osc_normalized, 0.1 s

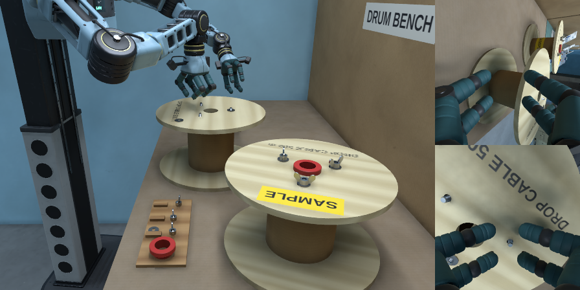R 407 -74 1009, 0 0 -100, -72 69 0, 21, tips 19 -19 109, 19 19 109, -19 19 109, -19 -18 109. L 521 152 1004, 32 -78 -54, 10 -54 84, 38, tips 19 27 131, 19 -27 131, -19 -27 131, -19 27 131. Base. Camera 571 -1084 1299, -9 91 -40, 100 10 0

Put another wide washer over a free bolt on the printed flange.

[-0.026, -0.113, 0.000, 0.000, -0.001, 0.013, 0.57, 0.000, 0.000, 0.000, 0.000, 0.000, 0.000, 0.000, 0.000, 0.000, 0.000, 0.000, 0.000, 0.000, 0.000, 0.000, 0.000, 0.000, 0.000, 0.31, 0.000, 0.000, 0.000, 0.000, 0.000, 0.000, 0.000, 0.000, 0.000, 0.000, 0.000, 0.000, 0.000, 0.000, 0.000]
